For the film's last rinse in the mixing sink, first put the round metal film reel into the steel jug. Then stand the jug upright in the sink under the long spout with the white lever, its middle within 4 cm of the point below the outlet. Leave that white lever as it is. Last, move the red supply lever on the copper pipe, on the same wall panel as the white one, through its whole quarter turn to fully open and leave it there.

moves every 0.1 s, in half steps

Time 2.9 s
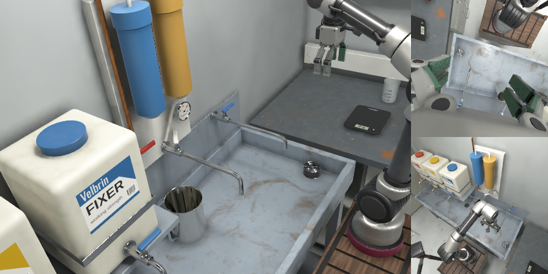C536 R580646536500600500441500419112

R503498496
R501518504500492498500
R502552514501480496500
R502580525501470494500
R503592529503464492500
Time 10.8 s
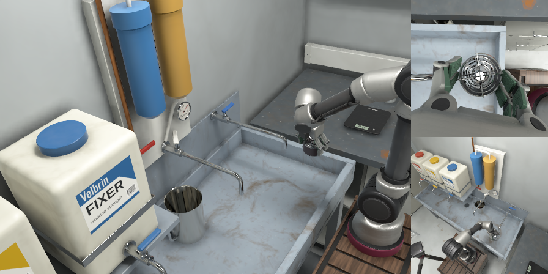C536 R574732548519594529563511423080

R430474408502512502500
R430478408502512502500
R428476407502512502500
R428476405502514502500
R428478405502514502500
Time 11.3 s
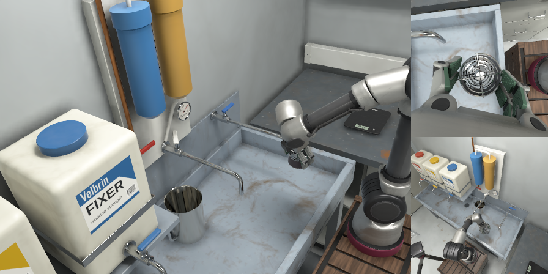C536 R557727527521593531555515418080

R430478408504512503500
R428478407504512503500
R428476407502512502500
R428478407502514502500
R430478408502514502500
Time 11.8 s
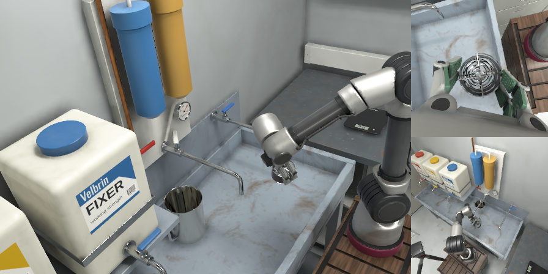C536 R537721501523592532544520412080

R428478405504512501500
R428476405504512501500
R428478407504514503500
R425480413502514502500
R418486420502512502500
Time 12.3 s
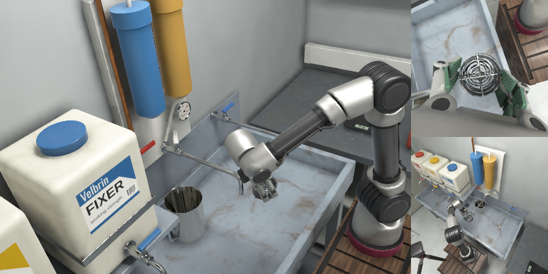C536 R520717480526591533534524409080

R405496434501510506500
R396506453501508508500
R393518483500506512500
R393530509498504514500
R400540532495500515500
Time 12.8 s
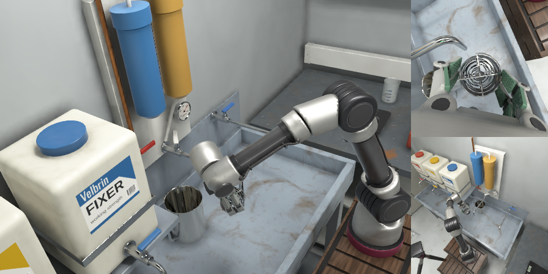C536 R491721472521593531526526407080

R405544549495498515500
R413544561497500516500
R416544569500502514500
R419540574502504512500
R422536579505510509500
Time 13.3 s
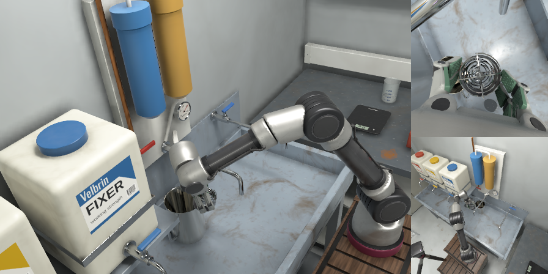C536 R468733488512595530521527406080

R428532583507516505500
R433528590512522502500
R441520590514528498500
R450514585517530495500
R464508569515526494500
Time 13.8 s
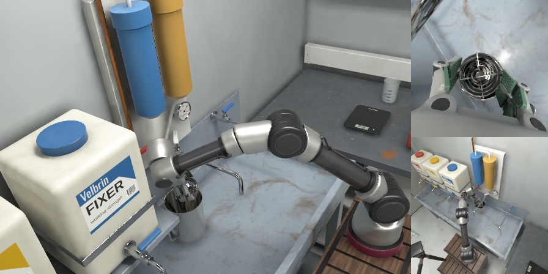C536 R452739510521591535501536407080

R478502549511520496500
R490498527506512499500
hold
hold
R502496500
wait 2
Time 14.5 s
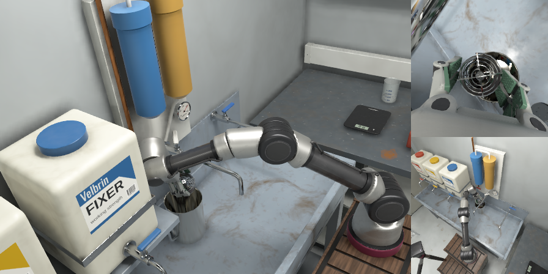C536 R450739515525589537495540408080

hold
hold
R504496501
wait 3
R502528500493500503500
R502560502485500508500
R500574500478502511500
R499566496476502512500
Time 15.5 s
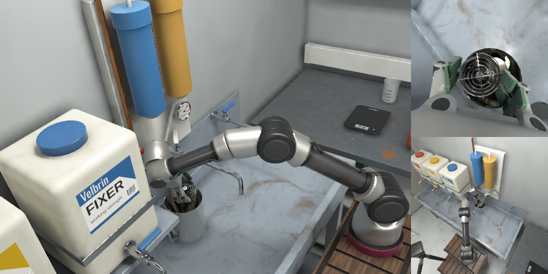C536 R450748516523592531493533406080

R499562492476500512500
R499560492476500512500
R501554494482500509500
R501548496489500506500
R502544498
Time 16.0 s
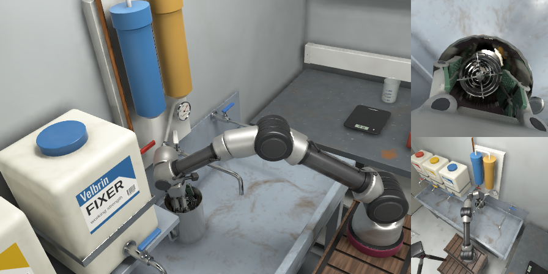C536 R449766514514598512491514401080

R502542500
R502542500
R502542500
R502544498
R502544498
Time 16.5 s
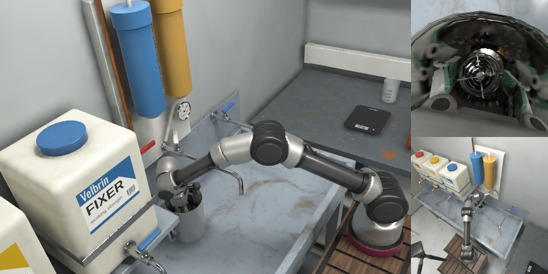C536 R449778514514598512490513401080

R502540500
R502536500
R502522500
hold
hold
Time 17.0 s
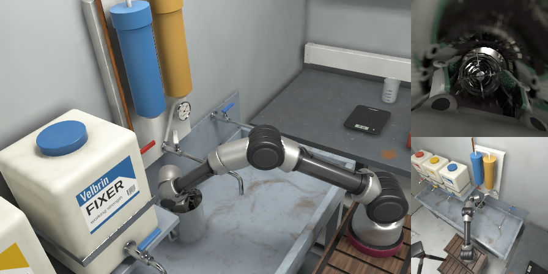C536 R449786514513598512490513401080

hold
R502496500500500500510
R502496500500500500507
hold
hold
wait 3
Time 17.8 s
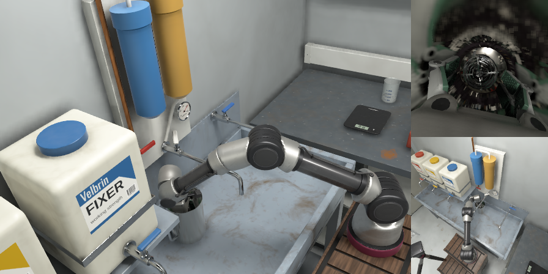C536 R449786514514598512490513401087

hold
R502462498500500500460
R502428498500500500460
R502402498500500502464
R502400500500500500500
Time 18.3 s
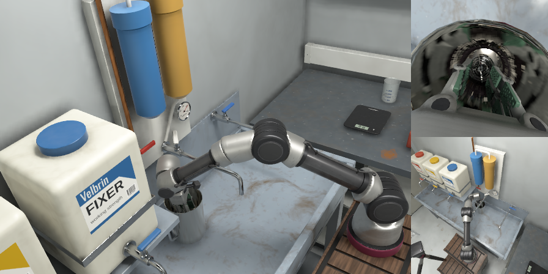C536 R449772514513598512490513401040

R502394498507500497500
R501394494513500494500
R501398480515498494500
R503410468511494498500
R501444456497488506500
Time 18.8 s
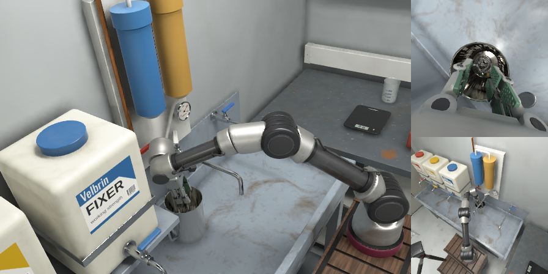C536 R449747509514597520494521403040

R502480448482484511500
R503500446475484514500
R502502450475486514500
R502502460480488511500
R503500470484490510500
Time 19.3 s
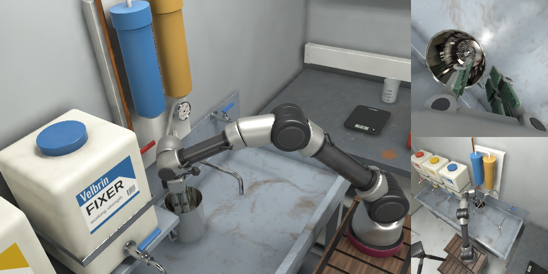C536 R449747498503600505504504400040

R503498482
R501496492495498503500
hold
hold
hold
R502518500
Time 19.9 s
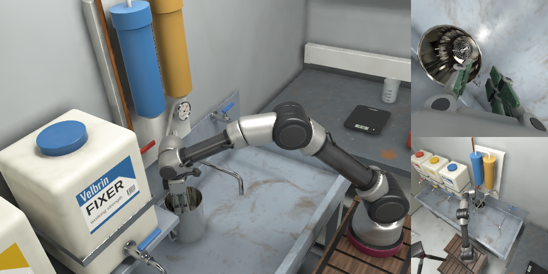C536 R449748495500600500507500400040

R502538500
R502550500
R500548500
R500544500
R500534500
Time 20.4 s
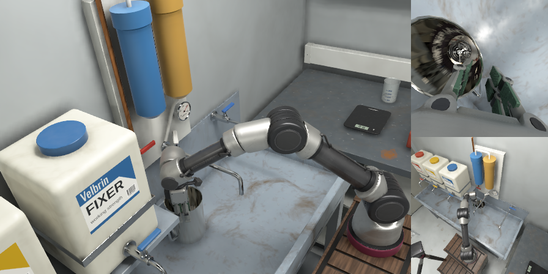C536 R449760495500600500507500400040

R502518498
hold
hold
R502496500
R502498500500500500460
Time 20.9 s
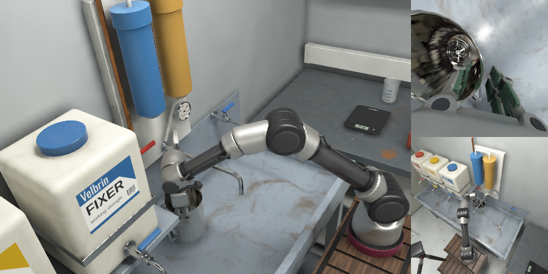C536 R449762495500600500507500400040

hold
hold
hold
hold
hold
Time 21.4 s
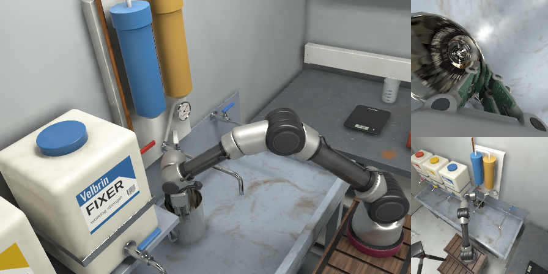C536 R449762495500600501507501400009

hold
hold
R506474499504500501500
R511456496508500501500
R531452483510500502500
R556466467
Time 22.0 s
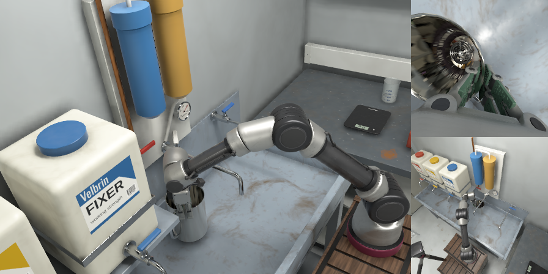C536 R451757494500600504507504400009

R578478454504500501500
R590488448
R594494444
R596494443
R596494445
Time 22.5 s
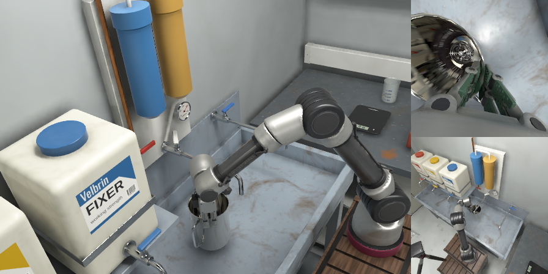C536 R474755481499600506507506400009

R596494447
R594496460
R589498476
R579502501
R568506519
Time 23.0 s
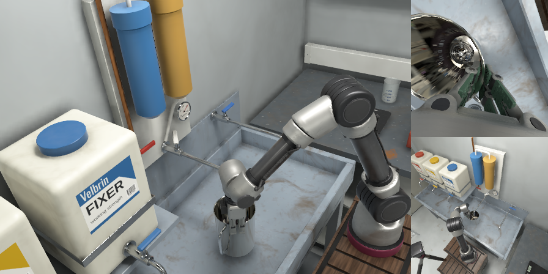C536 R498756473499600505507505400009

R551514524
R532520515
R515522507
R508522503
R504512501
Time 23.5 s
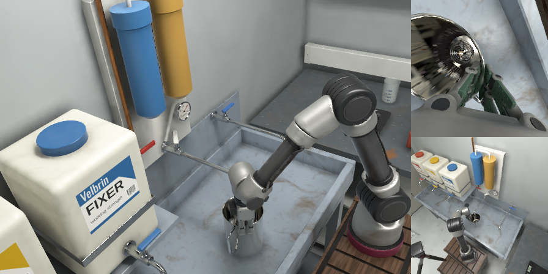C536 R504762476499600505507505400009

R504502501
hold
hold
R502500500502500500526
hold
hold
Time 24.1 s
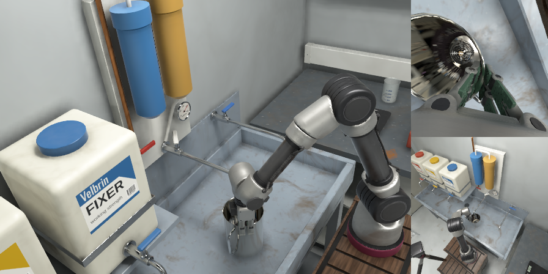C536 R504762476499600505506505400009

hold
hold
hold
hold
hold
R503458496502498498500
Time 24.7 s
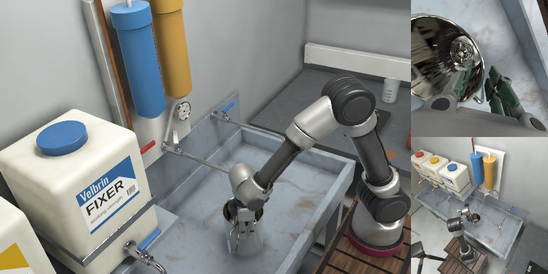C536 R504762476500600506507506400035

R503420494507496497500
R503406494514490498500
R497420493524482502500
R479438493529480509500
R461452492530480515500
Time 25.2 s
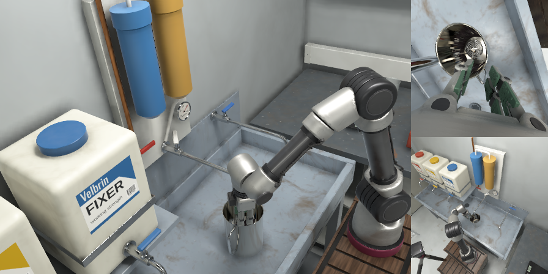C536 R503744475497598521517521404035

R450462494529482519500
R450462496529482521500
R451464502531482523500
R456464507531482523500
R462464512531482521500
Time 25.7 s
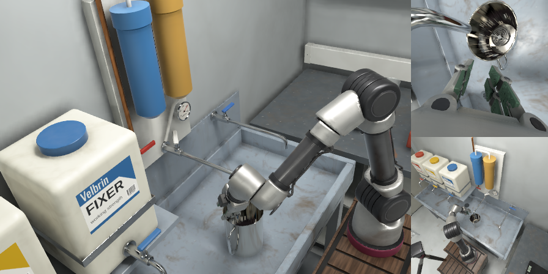C536 R490735475476587543525549416035

R463464518533484522500
R462462522533484522500
R462460524533482520500
R461456526533482520500
R457454525531482521500
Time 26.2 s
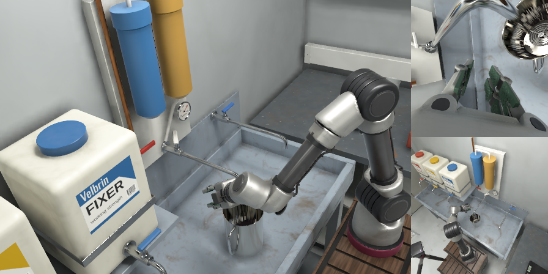C536 R480726481455566560526574438035

R451452525531482521500
R447448524531480521500
R445442526531480523500
R443438527529480523500
R438434530531480521500
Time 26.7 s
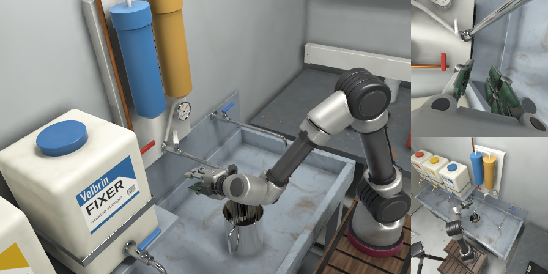C536 R465713488435539565519591464035

R435430536531480521500
R437428540531480519500
R443428541530482517500
R455438537526486514500
R469452531520490511500
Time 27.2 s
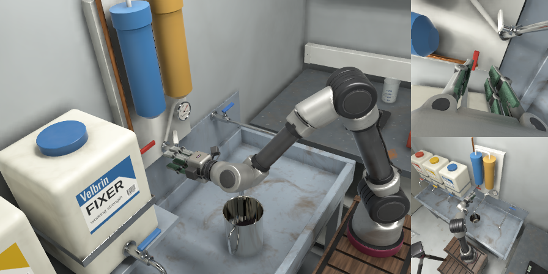C536 R449695498421511560508599492035

R483472519
R492484509506496503500
R500492502
hold
hold
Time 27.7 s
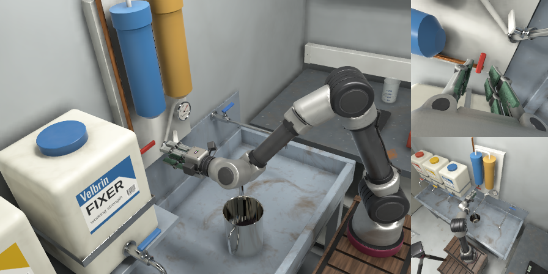C536 R447693500419507559506600496035

R481500519500500502506
R459502538
R450504545
R455502537500500500500
R458500534
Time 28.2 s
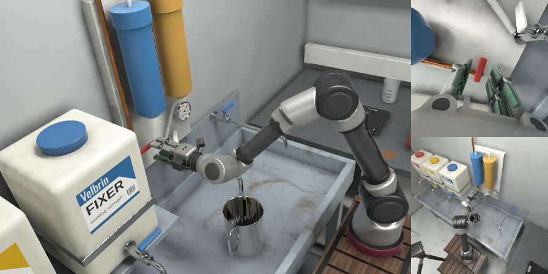C536 R436694509419507559505600496041

R463500530
R465500527
R470498521
R484498514
R497496506
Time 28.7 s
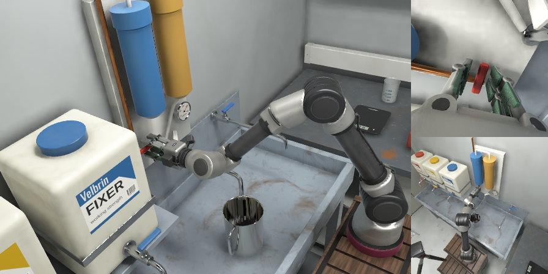C536 R429695515419507559505600496041

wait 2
R502496498500500500460
R502496498500500500460
R502496498500500500460
hold
R502498498500500500464
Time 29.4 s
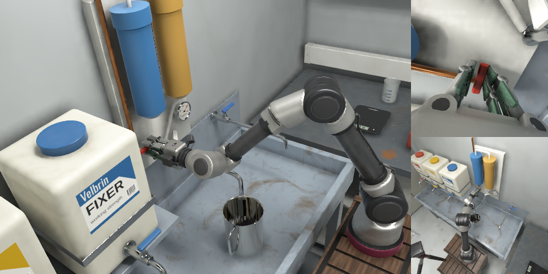C536 R429695515419507559506600496025

hold
hold
hold
R502486498513500492500
R500482498525500484500
R500480498530500479500
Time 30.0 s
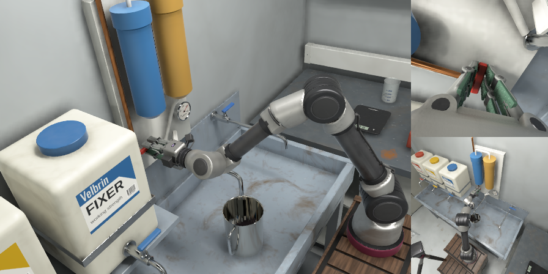C536 R429695515420507559511599502018

R501480496530500479500
R501480496532500479500
R499480496530500479500
R499480496530500479500
R499482494530500480500
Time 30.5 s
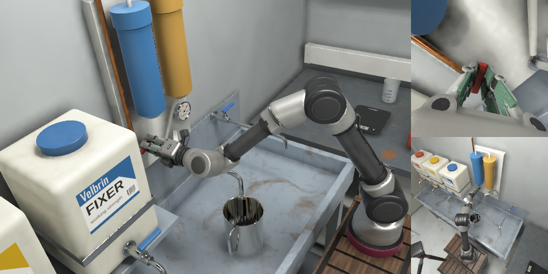C536 R428692514421507561533589532018

R499482494530502480500
R497482493532502479500
R497482493532502479500
R497484493531500481500
R497484491530500480500
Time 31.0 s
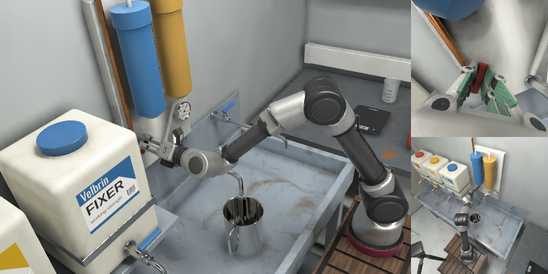C536 R427690513422506563547570553018

R497484491532502479500
R497484491532502479500
R495486491531502481500
R495486491530502480500
R495486491532502479500
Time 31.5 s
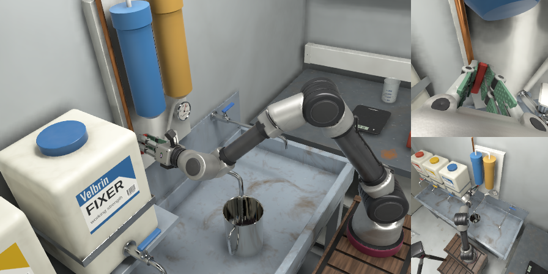C536 R426688511423504564560539570018

R496488489532500479500
R496488489532500479500
R496490489531500481500
R496490489530502480500
R497490491525502486500
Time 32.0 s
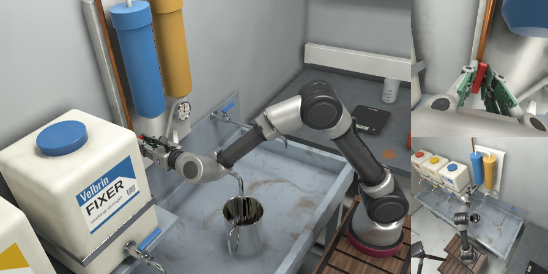C536 R424687509423502564564506576018

R499490494515500492500
R501490496509500497500
hold
hold
hold
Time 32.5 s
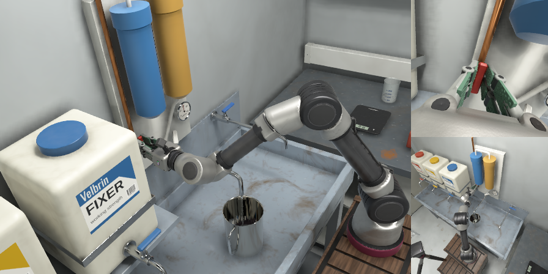C536 R424687508423501564564499577018

hold
hold
hold
R501490496504502499527
hold
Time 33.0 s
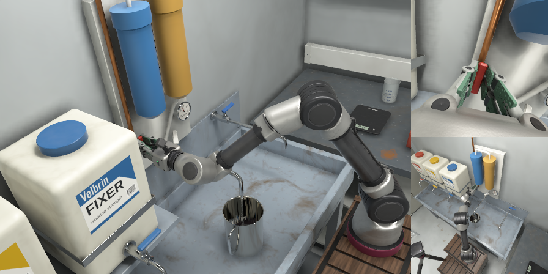C536 R424687508423501564564500577018

hold
hold
hold
hold
hold
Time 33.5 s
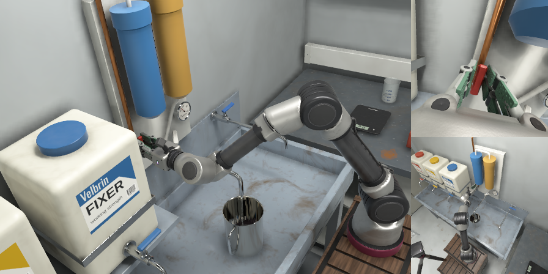C536 R424686508423500564564499577032

R502502500
hold
hold
hold
hold
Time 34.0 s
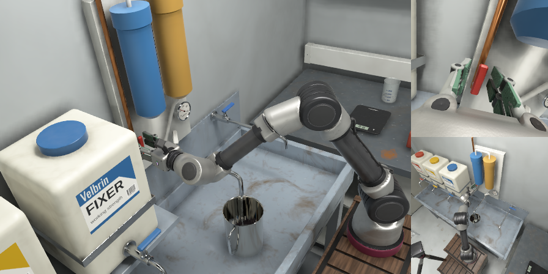C536 R423687508424500565565498576045

hold
hold
R532496475500500500515
R563496449
R582494432
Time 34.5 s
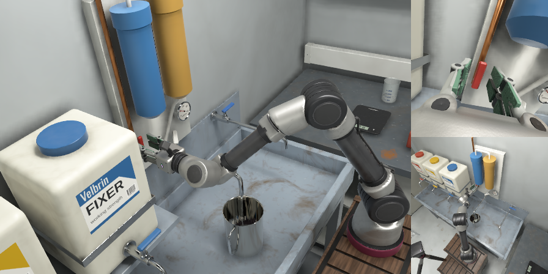C536 R430687503424500565565498576045

R580498434
R570498443500500500500
R554498456
R530498477
R512498490
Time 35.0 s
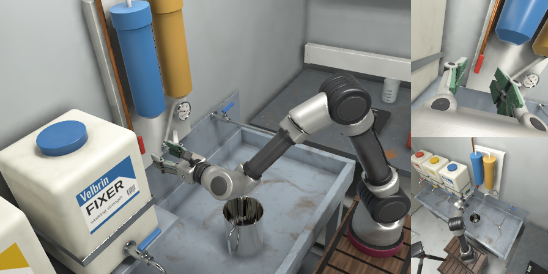C536 R444687490423500564564497577060

hold
hold
hold
hold
hold
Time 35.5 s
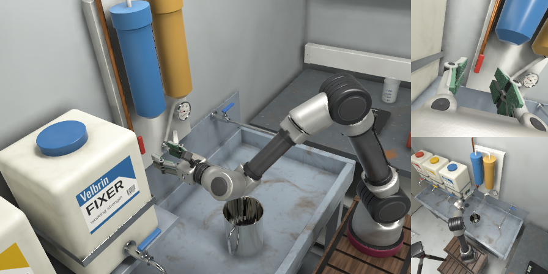C536 R445687490424500564564497576060

hold
hold
hold
hold
hold
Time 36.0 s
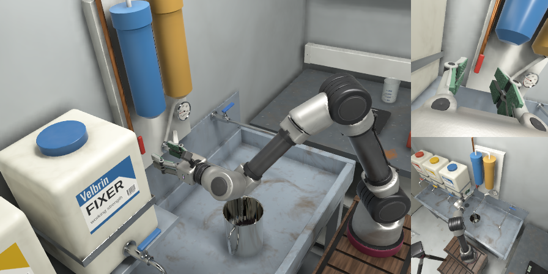C536 R445687490424500564564497576060

hold
hold
hold
hold
hold
